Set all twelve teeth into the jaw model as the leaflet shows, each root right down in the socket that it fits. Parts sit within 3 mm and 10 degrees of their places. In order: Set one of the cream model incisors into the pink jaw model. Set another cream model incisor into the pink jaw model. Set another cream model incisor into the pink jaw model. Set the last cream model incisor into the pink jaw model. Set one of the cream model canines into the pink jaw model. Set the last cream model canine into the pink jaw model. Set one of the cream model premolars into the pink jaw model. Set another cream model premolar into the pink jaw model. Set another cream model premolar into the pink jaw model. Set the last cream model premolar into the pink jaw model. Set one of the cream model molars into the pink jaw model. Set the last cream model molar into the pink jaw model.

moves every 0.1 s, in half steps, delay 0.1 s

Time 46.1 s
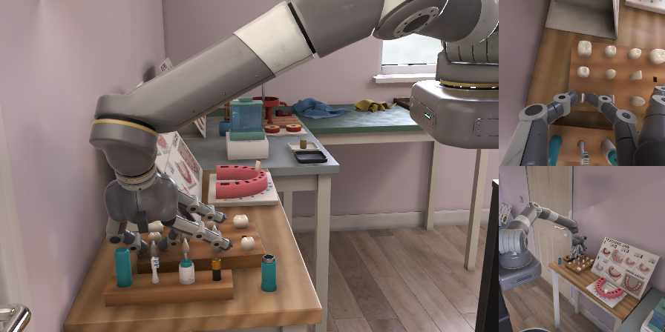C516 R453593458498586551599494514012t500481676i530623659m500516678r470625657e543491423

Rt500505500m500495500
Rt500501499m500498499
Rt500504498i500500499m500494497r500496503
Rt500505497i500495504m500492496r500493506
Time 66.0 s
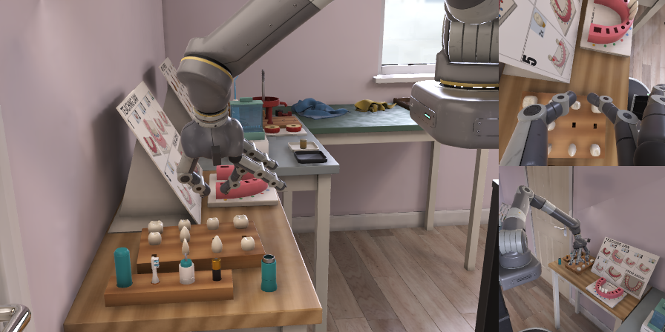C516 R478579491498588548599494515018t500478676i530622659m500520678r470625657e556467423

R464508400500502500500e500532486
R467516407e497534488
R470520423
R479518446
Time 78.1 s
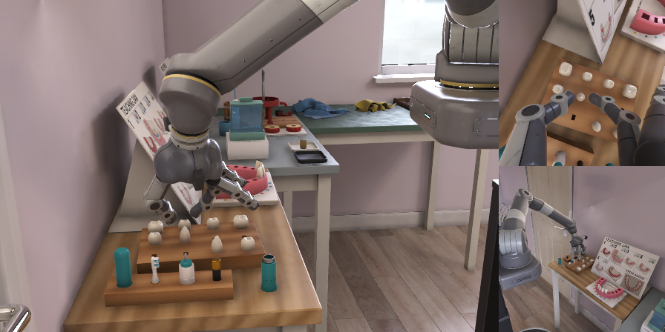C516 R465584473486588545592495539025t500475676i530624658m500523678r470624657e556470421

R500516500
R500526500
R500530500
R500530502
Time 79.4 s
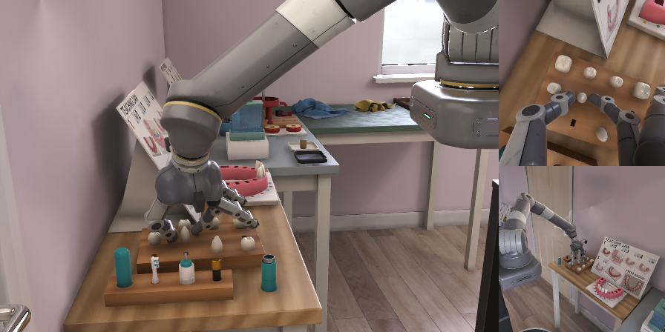C516 R465593473486588545592495539021t500477676i530624658m500521678r470624657e554477420

Rt500505500m500496500
Rt500505500m500496500
Rt500501500m500499500
Rt500503498i500499501m500495498r500498502
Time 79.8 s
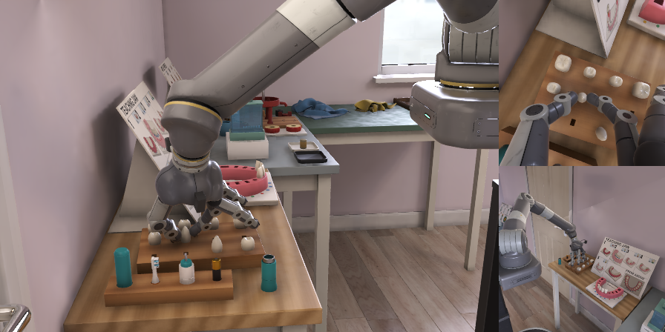C516 R465593473486588545592495539014t500481676i530624658m500519678r470624657e554476420

Rt500505497i500495504m500491496r500495505
Ri500491508r500493506
Rt500506498r500492506
Ri500492506r500492506
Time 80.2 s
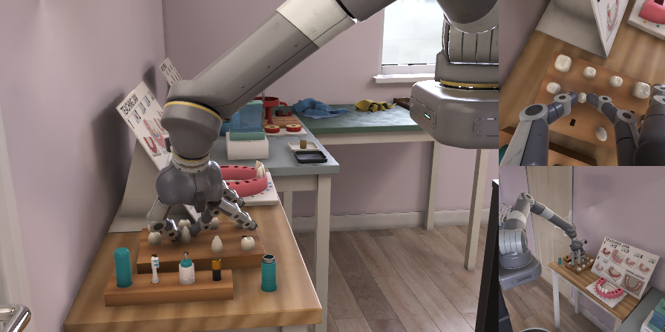C516 R466594473486588545592495539013t500481675i530618663m500517677r470619662e554476420

Ri500492506r500492506
Ri500492505r500492505
R500496502i500493504r500492505
R500490502i500496502r500492505
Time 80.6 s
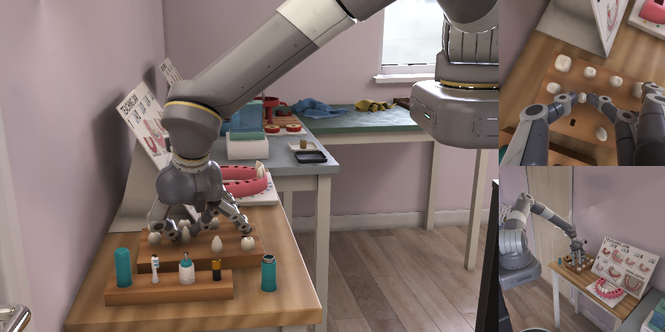C516 R465593473486588545592495539013t500481675i530608670m500517677r470609669e554476420

R500482500i500494503r500492505
R500476502i500493504r500492505
R505470511500502500500
R511464523500506500500i500495502
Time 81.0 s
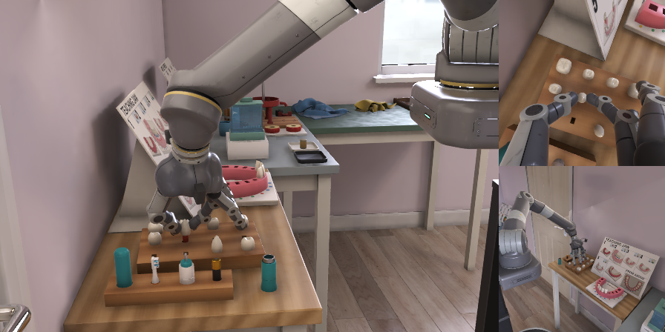C516 R466589473486588545592495539013t500481675i530601674m500517677r470600675e555474420

R520462546500512498500
R528464567500516498500
R536468584500520500500i500497501r500501499
R542472594500522500500
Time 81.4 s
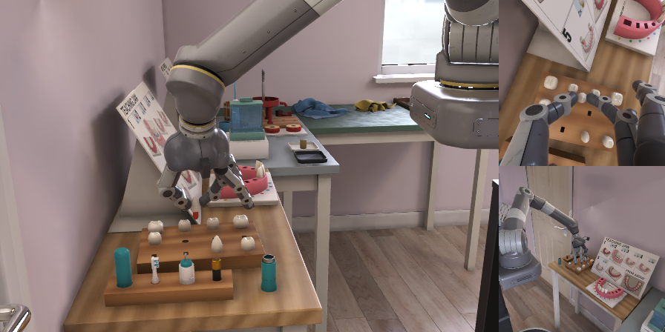C516 R471581485490588546595495530013t500481675i530597675m500517677r470598676e555468423

R542476598502524500500
R542482598502524500500r500498501
R542488598500524500500e472482534
R542494598500524498500e466484538
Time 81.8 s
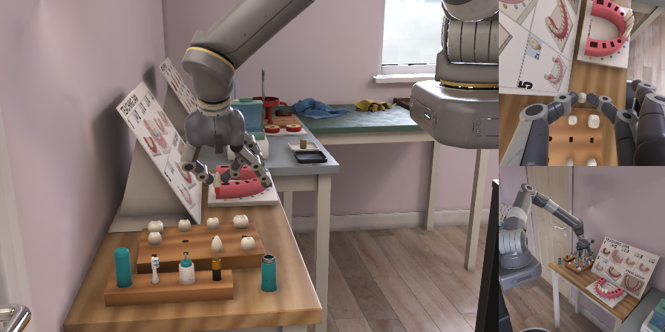C516 R480577506498588547599495512013t500481675i530595676m500517677r470598675e552462428

R542496600502524498500
R544498599502524500500
R544500597500524500500
R542500596500522500500
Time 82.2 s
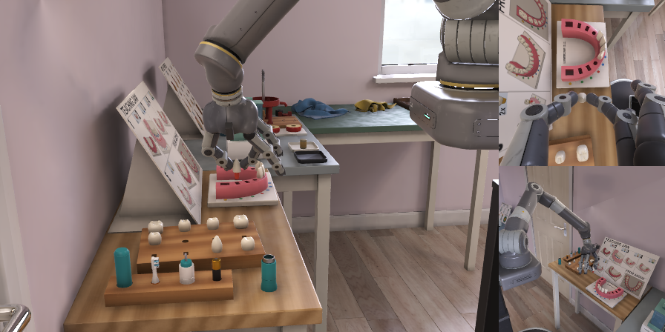C516 R490576528507588547600495494013t500481675i530595676m500517677r470596676e544460437

R537500588500520500500
R533500575502518500500
R522500552502514500500
R514498531500508500500
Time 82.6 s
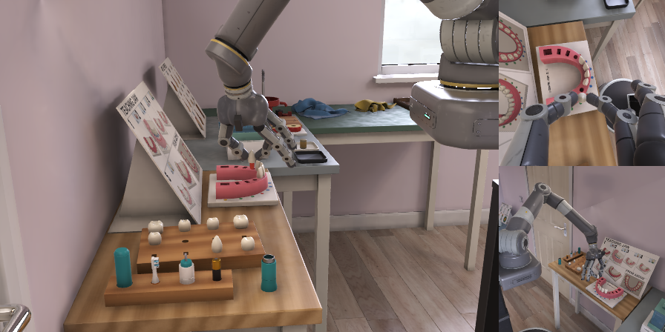C516 R498576546514588545598495479013t500481675i530595676m500517677r470596676e536460446

R506498513
hold
R500500500
hold
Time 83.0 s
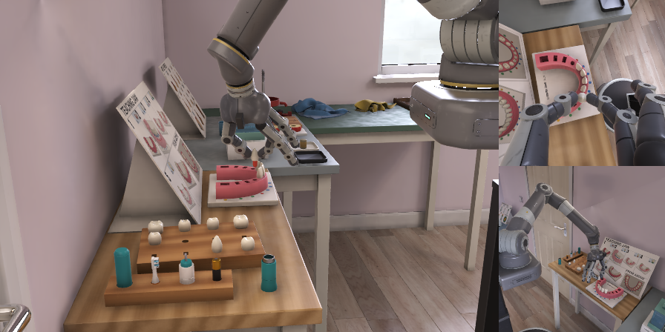C516 R499576549515588544597495477013t500481675i530595676m500517677r470596676e534460449

R500502502
R500510502
R500520500e491508505
R498526500e489510505
R498528500e489514505
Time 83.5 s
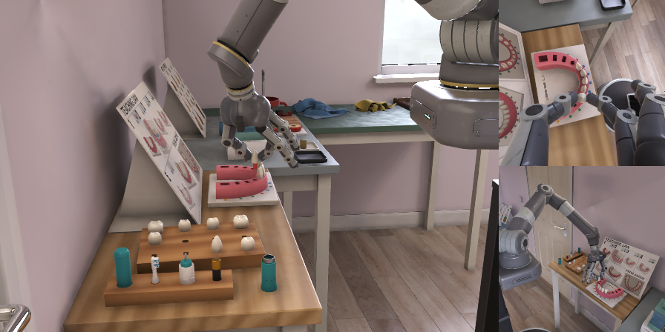C516 R499578549515588545597495477013t500481675i530595676m500517677r470596676e533461449

R500524500e490514503
R502518500e494510501
R502514500e494506503
R500512500e494506503
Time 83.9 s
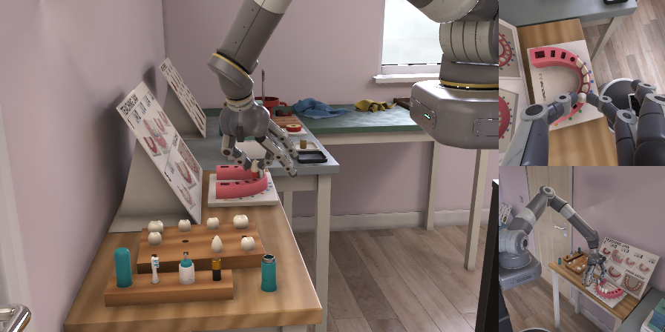C516 R499584549515588545597495477013t500481675i530595676m500517677r470596676e531464450

R500512500e496506502
R500512500e496506502
R500512500e494508503
R500512500e494508501
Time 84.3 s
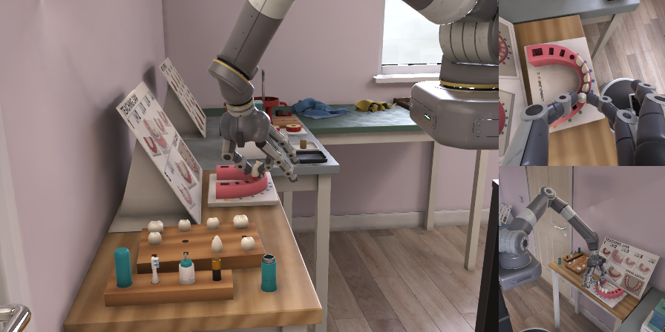C516 R499586549515588545597495477013t500481675i530595676m500517677r470596676e530466451

R500512500e496506500
R500508500e496504502
Re498502502
hold
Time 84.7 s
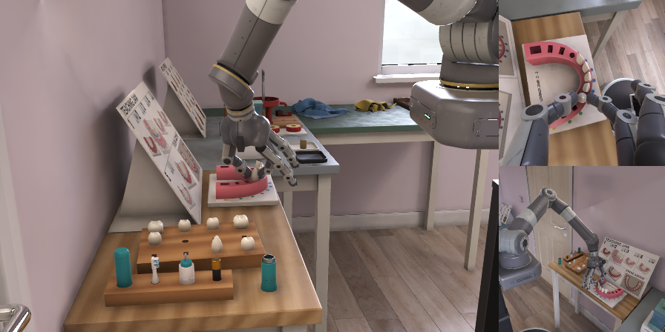C516 R499589549515588545597495477013t500482675i530595676m500518677r470596676e529467451

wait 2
Rt500503499m500496499
Rt500499500m500499500
Rt500498500m500501500
Rt500497500m500503500
Rt500497500m500503500
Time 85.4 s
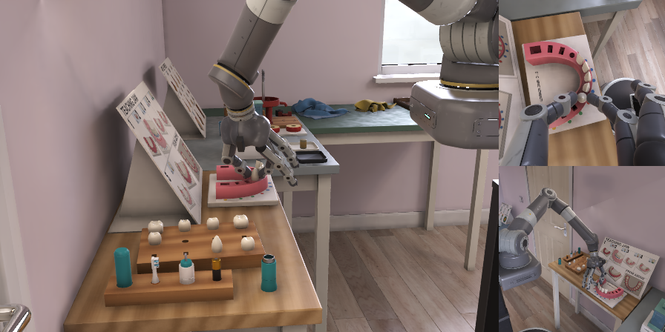C516 R499589549515588545597495477015t500480676i530595676m500519678r470596676e529467451

hold
R500500500t500497500i500506497r500505497
Ri500517491m500501500r500516491
Ri500520489r500520487
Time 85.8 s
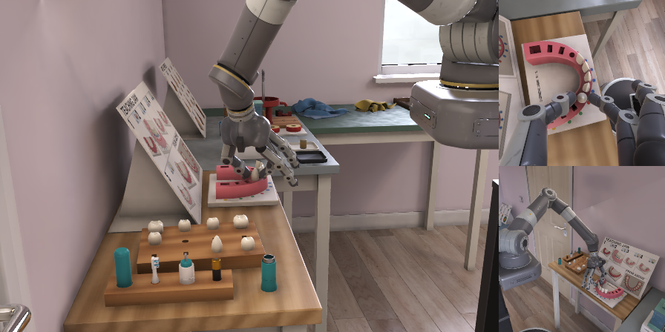C516 R499589549515588545597495477021t500477676i530597675m500521678r470599675e529467451

R500498500t500499500i500519488r500516489
R500492500i500514490m500501500r500513490
R500484500i500509492r500509493
R499478494500498500500t500499500i500505495r500507495
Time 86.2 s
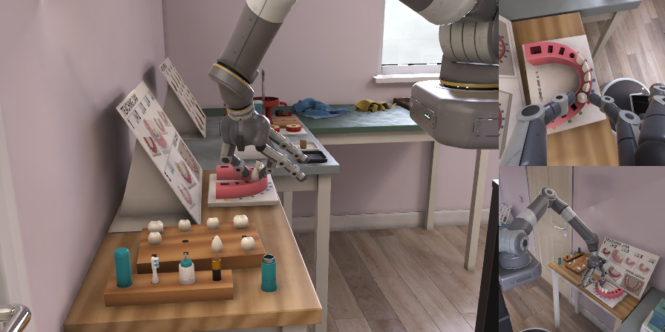C516 R499588549515588545597495477023t500476676i530621660m500522678r470620661e529467451

R498472486500494500500i500502498
R494472470500488500500i500503497
R492476451500480500500i500503497
R488482433502472500500i500503497
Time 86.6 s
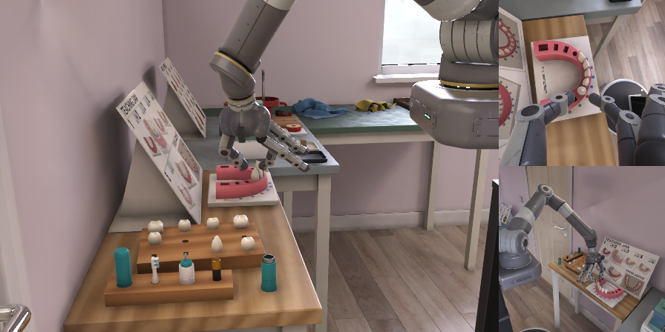C516 R498582544512588545599495484024t500475676i530620661m500523678r470625657e533462448

R486486419502468500500i500503497
R483492413500464498500i500506495e558472461
R483498413500464498500e553472471
R483500413500464500500i500505496e553476471
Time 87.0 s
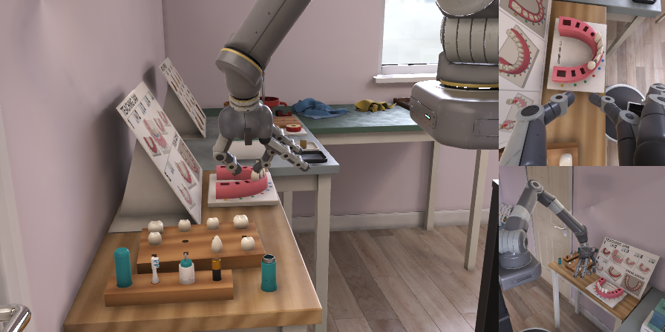C516 R495579526500588547599494510024t500475676i530620661m500523678r470625657e545456439

R485500411500464500500i500503497
R485500413500464500500
R484502415500464500500
R484502415498464500500
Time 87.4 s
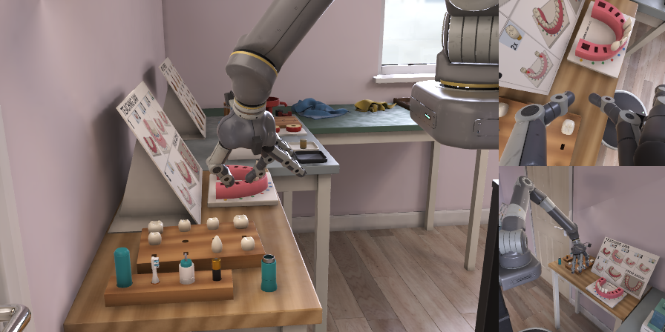C516 R491579507487588546593494537024t500475676i530624657m500523678r470625657e557452432

R483500413498464500500
R484498415500464500500
R483500413500464500500
R483502413498464500500
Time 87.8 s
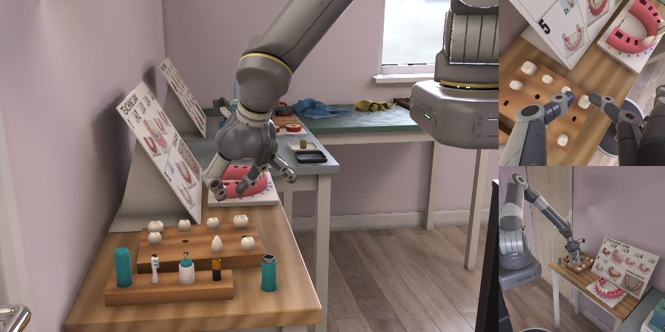C516 R487579488475588541579494561024t500475676i530625657m500523678r470625657e566449429

R484506417498464500500
R484512421500466500500
R485518429500470500500
R489518443498476500500
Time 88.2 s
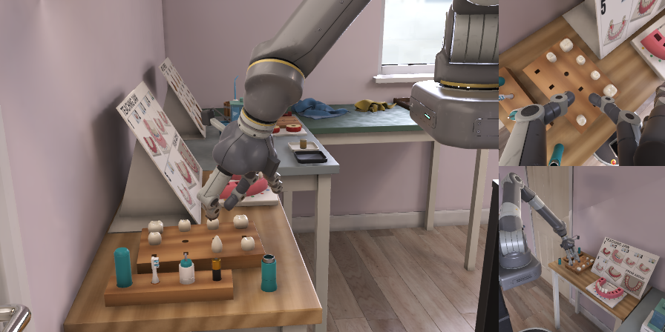C516 R483581470466588533561494579024t500475676i530625657m500523678r470625657e571448427

R494514465498484500500
R496508482498490502500
hold
hold
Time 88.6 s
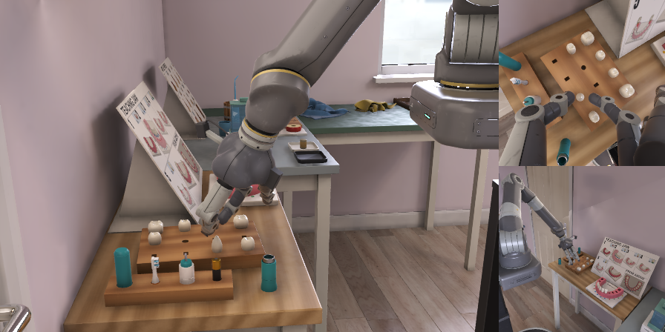C516 R481584462462588528551495586024t500475676i530625657m500523678r470624657e571449427

hold
R500510500
R500522500
R500530500
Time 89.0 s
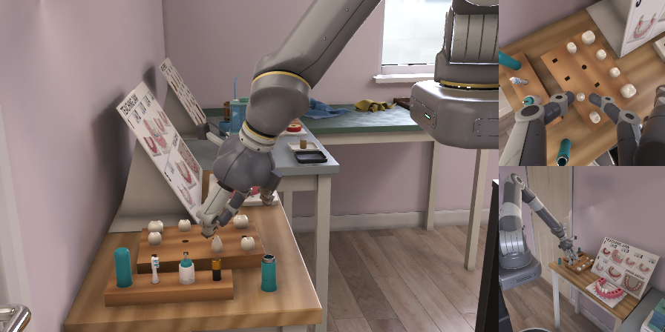C516 R482586462462588528551495586024t500475676i530625657m500523678r470624657e570449427

R500530502
R502526500
R500520502
R500514500
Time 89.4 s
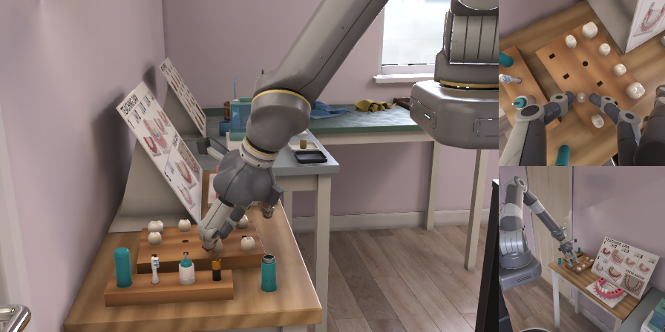C516 R482592462462588528551495586024t500475676i530625657m500523678r470624657e566453426

R500508500
hold
hold
hold
Rt500504500m500496500
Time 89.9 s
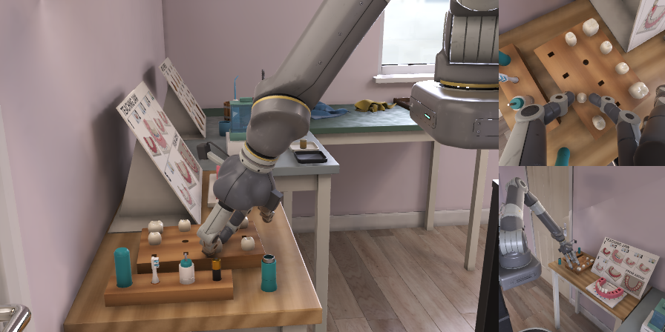C516 R481593462462588528551495586024t500475676i530625657m500523678r470624657e565454426

hold
Rt500504500m500496500
Rt500504500m500496500
Rt500504500m500496500
Rt500504500m500495500
Rt500502499i500499501m500497498r500499501
